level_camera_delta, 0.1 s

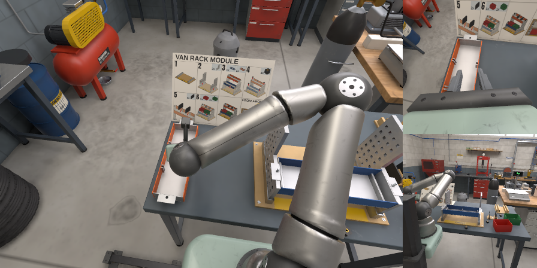R -54 561 393, -8 73 68, 99 0 11, 36. Base. Camera 681, 0 78 63, 100 0 0

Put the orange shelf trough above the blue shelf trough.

R507508487500518500500 B500500500
